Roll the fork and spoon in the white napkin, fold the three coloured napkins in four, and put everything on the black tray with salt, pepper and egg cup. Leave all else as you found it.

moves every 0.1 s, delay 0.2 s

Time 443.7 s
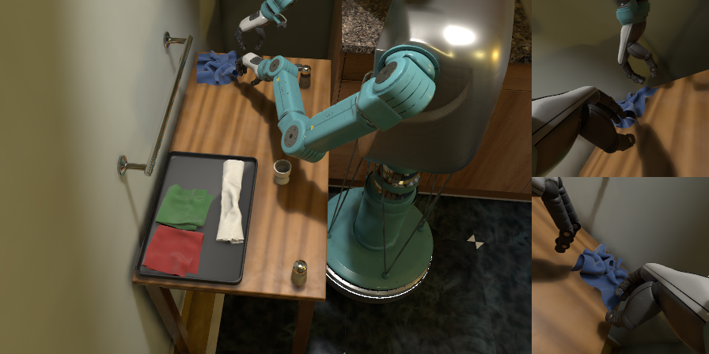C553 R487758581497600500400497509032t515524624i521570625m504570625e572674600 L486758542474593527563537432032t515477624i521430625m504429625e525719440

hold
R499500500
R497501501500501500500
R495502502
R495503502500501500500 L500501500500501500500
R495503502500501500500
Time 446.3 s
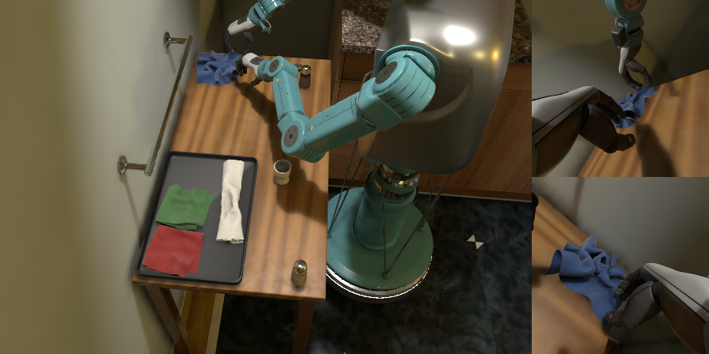C553 R477765586496600500402496518032t515524624i521570625m504570625e563679592 L486758542475593528563537432032t515477624i521430625m504429625e524719440

R499506501
R499506500
R499506500
R499506500
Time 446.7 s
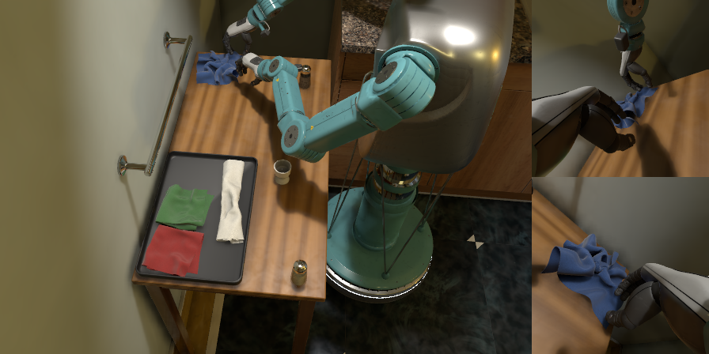C553 R476767586496600501402496518032t515524624i521570625m504570625e562681591 L486758542475593528563537432032t515477624i521430625m504429625e524719440

R500505500e497501497
R500503500e498500498
Re499500499
L500500500
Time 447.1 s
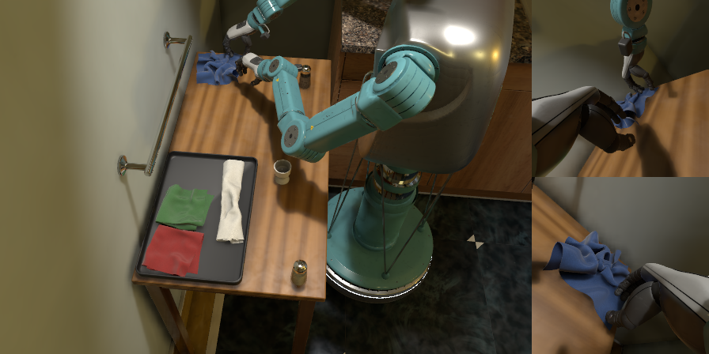C553 R476770586496600501402496518032t515524624i521570625m504570625e561682589 L486758542475593528563538432032t515477624i521430625m504429625e524719440

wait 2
R500502500
R500506500
R499508500
R499507500
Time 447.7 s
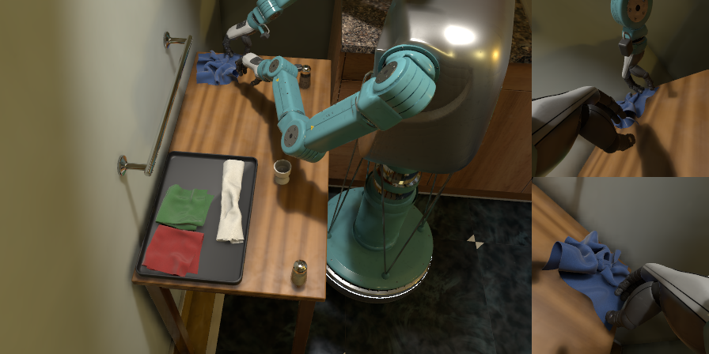C553 R476770586496600501402496518032t515524624i521570625m504570625e561682589 L486758542475593528563537432032t515477624i521430625m504429625e524719440

R501506500t500501500
hold
R501505501
R501504501
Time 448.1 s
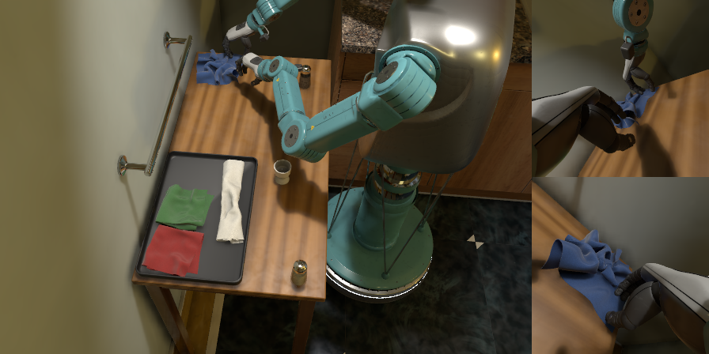C553 R475771586496600501402496518032t515523624i521570625m504570625e560683588 L486758542475593528562538432032t515477624i521430625m504429625e524719440

Rt501502500i500499500
Rt501508499i500495499m500498499
Rt501513497i500492498m500496499
Rt501514497i500492498m500495499
Rt501513497i499492498m500495499
Rt501507498m500496499
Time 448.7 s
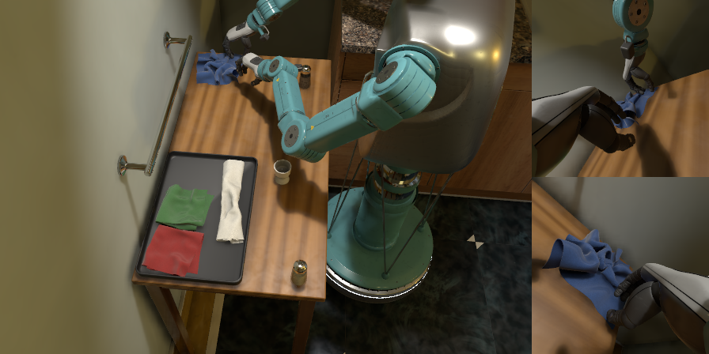C553 R476771586497600501402497518023t515529623i521566624m504569624e561683588 L486758542475593528563538432032t515477624i521430625m504429625e524719440

Rt500503500i500497500m500497500
R500502500t500497501i500501501m500499501
R500503500t499495502i500503501
Rt499494502i500503501
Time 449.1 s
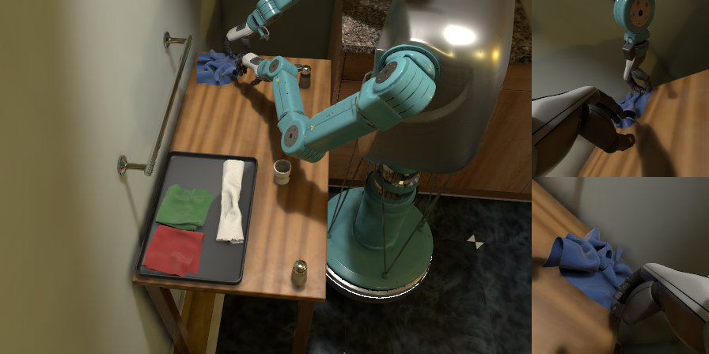C553 R476772586496600501402496518005t516540621i520558623m504563623e561684588 L486758542475593528563538432032t515477624i521430625m504429625e524719440

Rt499494502
Rt499493502i501502501
hold
Rt499493502i500503501m500502501
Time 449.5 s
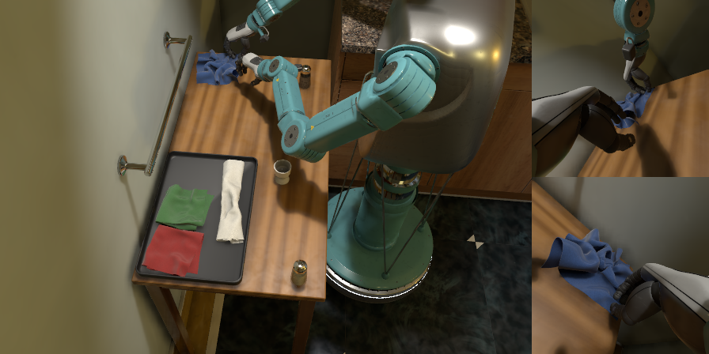C553 R475772586496600501402496518009t516537622i521561624m504562624e560684588 L486758542475593528563538432032t515477624i521430625m504429625e524719440

Rt499492502i500503501
Rt499491503m500502501
Rt500495502
Rt500501500i500497499m500499500
Rt501507498i500493498m500496499
Rt501508498i500493498
Rt501511497i500492498m500496499
R501503500500501500500t501510497i499494498m500497499
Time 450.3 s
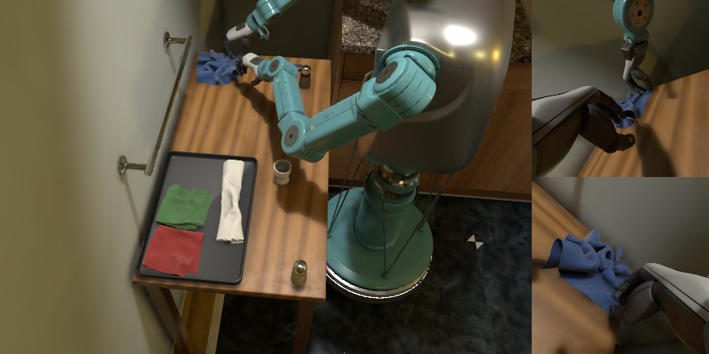C553 R475772586496600501402496518010t515537622i521560624m504563624e560684588 L486758542475593528563538432032t515477624i521430625m504429625e524719440

Ri499494498m500497499
Rt501508497i499494498m500497500
Rt501509497i500493498m500497500
R501503501
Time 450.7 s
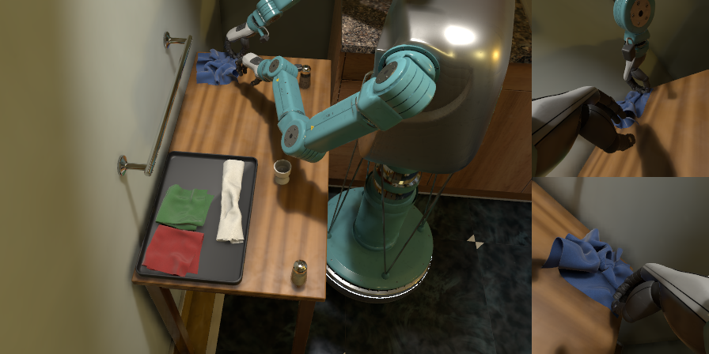C553 R475772586496600501402496518000t516543621i520556623m504558623e561684588 L486758542475593528563538432032t515477624i521430625m504429625e524719440

R501504501i500492498m500497500
Rt501510496i500491497m500497499
hold
Rt501511496m500497499
R501504500
hold
Ri499491497
hold
R501502500
R501500500
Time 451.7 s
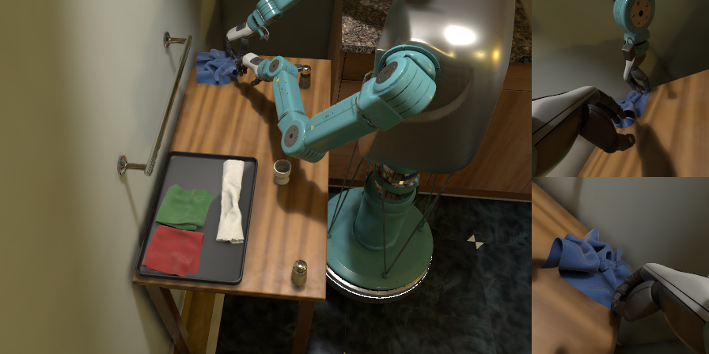C553 R475772586496600501402496518000t516543622i521556624m504555624e561684588 L486758542475593528563538432032t515477624i521430625m504429625e524719440

R501497500500500499500t501512496i499490497m500497499
R501494501
R501491501500500499500t501512495
R502491502t501513495i500489496m501496499
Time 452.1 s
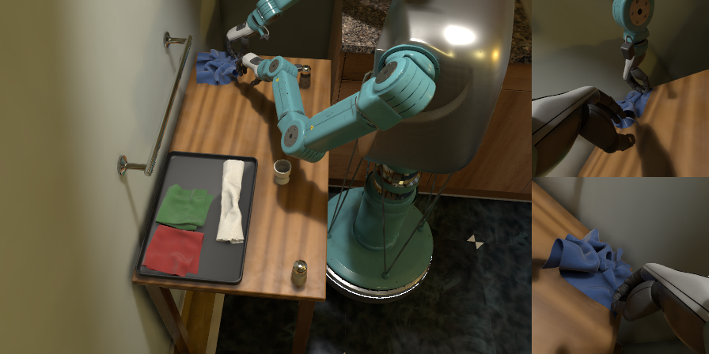C553 R476771586497600501402496518000t516543622i521556624m504555624e561684588 L486758542475593528563537432032t515477624i521430625m504429625e524719440

R504492503
R505493503
R504493503t501514494
R504494503i499488495
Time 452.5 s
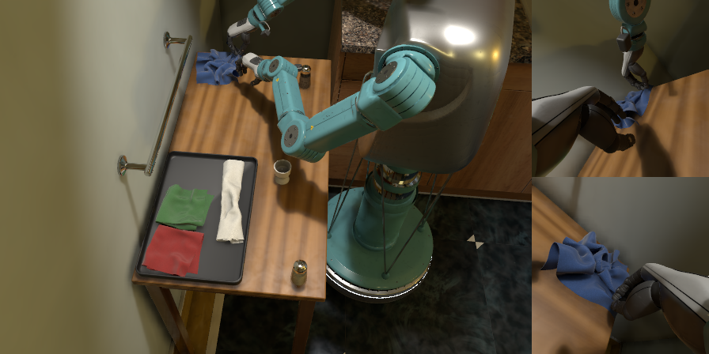C553 R477767587497600501402497518000t516543623i521556625m505554624e563681591 L486758542475593528563538432032t515477624i521430625m504429625e524719440

R504495503
R503496502
hold
hold
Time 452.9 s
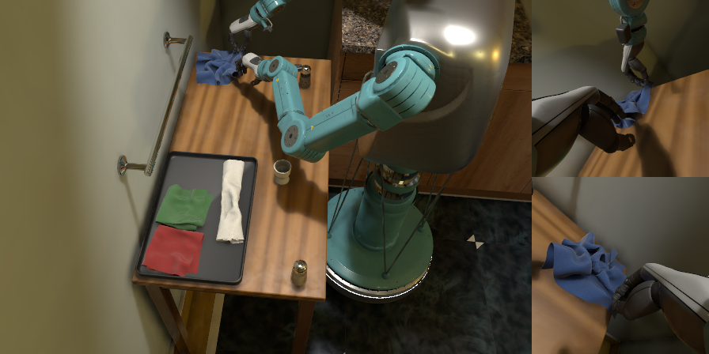C553 R479765588497600501402497518000t516543623i521556625m505554624e564679593 L486758542475593528563538432032t515477624i521430625m504429625e524719440

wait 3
R500499500
R501497500 L500499498500499500500
R502493500 L501499495500499499500
R504487499500500501500 L501498490501498498500
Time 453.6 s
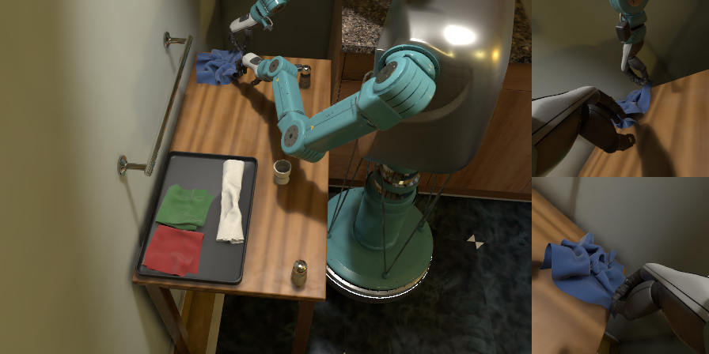C553 R479765588497600501402497518000t516543623i521556625m505554624e565679593 L486758542475593528563538432032t515477624i521430625m504429625e524719440

R506481499 L502497486501497497500
R507476500500500501500 L503495483500497497500
R508472500500499502500 L503495481500496496500
R508471498500499502500e513482512 L503495480500496495500
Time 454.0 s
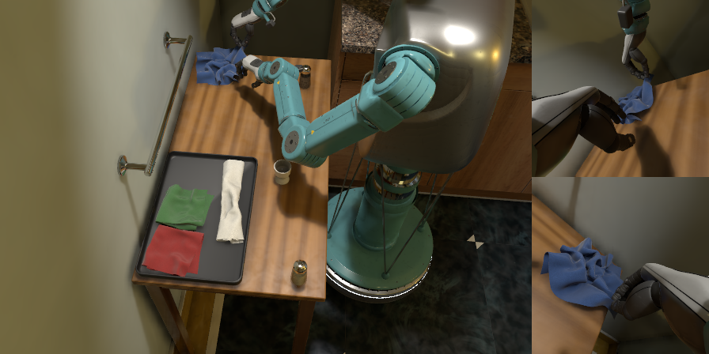C553 R481757588496600501402496518000t516543623i521556625m505554624e569675598 L487757537477593527566536434032t515477624i521430625m504429625e525720435

R509471497 L503495480501496495500
R509472496500500501500 L502496480501497496500
R510473494500500502500 L503496481501497496500
R510473492501499502500 L503495482501497496500
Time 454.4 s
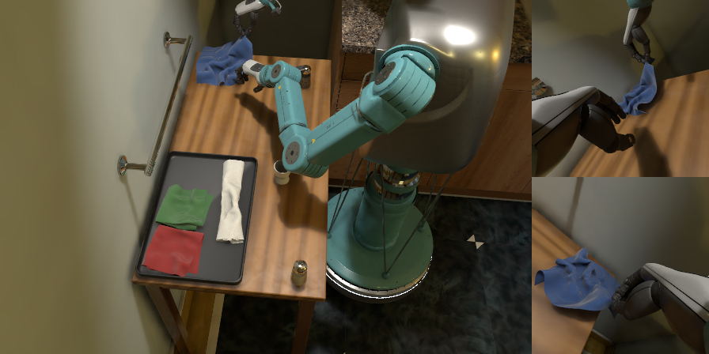C553 R484746587494600501402494518000t516543623i521556625m505554624e573669601 L489755529481594527572532438032t515477624i521430625m504429625e525721429

R511474490501499502500 L502496482501497495500i500499500e499499483
R511474489500499502500 L502496482502497495500e498499483
R511475488500499502500 L502496482502497496500t500501500m500499500
R510475488500498502500 L502496482501497496500
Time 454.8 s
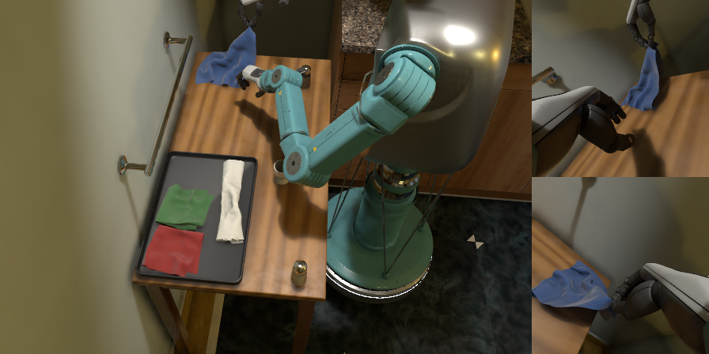C553 R488735584490599502402490517000t516543623i521556625m505554624e580665605 L490753522486595528576529442032t515477624i521429625m504429625e525722422

R510475487500498502500 L502496483501497496500
R509476485500499502500e508489503 L502496484502497495500
R508479482500499502500 L502497484503497495500i500499500
R506482479500498502500 L502497485503497496500
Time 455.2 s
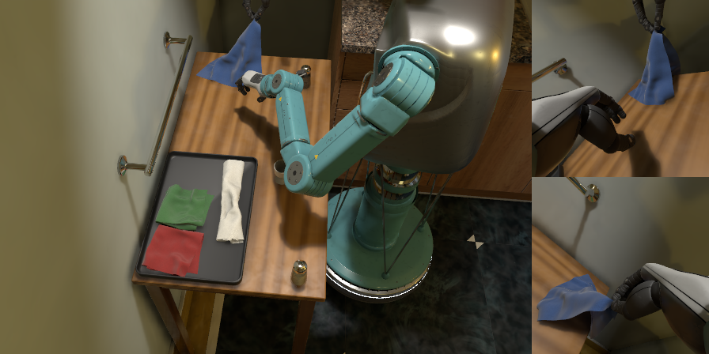C553 R493724578487599502402486514000t516543623i521556625m505554624e585661607 L491751514490595530580525446034t515478624i521429625m504429626e526722415

R505483476500498502500 L502497487502497496500t500501500
R505484475501498502500 L501497487502497495500
R504485475500498502500 L501497487503498495500
R504486474500498502500 L501497487503498496500
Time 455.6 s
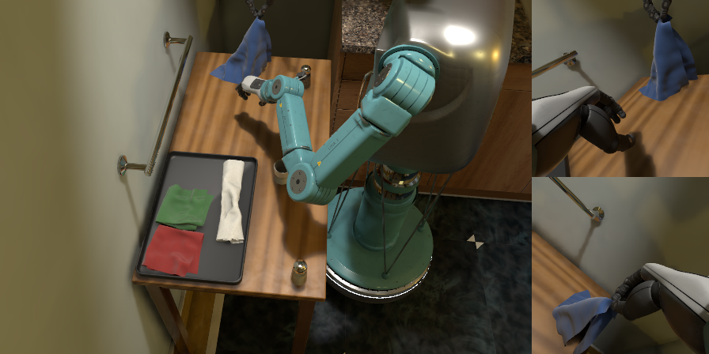C553 R495717569483599502402483512000t516543623i521556625m505554624e586658607 L492750509495594534584522450035t515478624i521428625m504428626e527722409

R504487473500498502500 L501497487503497496500m500499500
R503488473500499503500e488494495 L501498488503497496500
R503491472500499502500 L501498489503497496500
R503493471500499502500 L501498490503497496500
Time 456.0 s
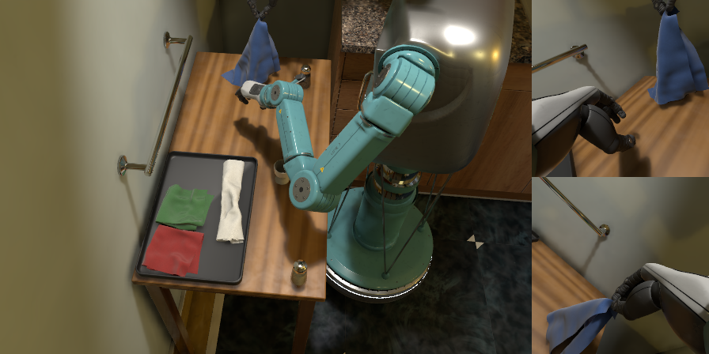C553 R497711558480598502403480510000t516543623i521556625m505554624e583657606 L492748503500593538587519455035t515478624i521428625m504428626e528721403

R502495470 L502498491503498496500
R502497473500500501500 L501498492503498497500
R501497477 L501499493502498497500
R501498483500500501500 L500500495502498498500
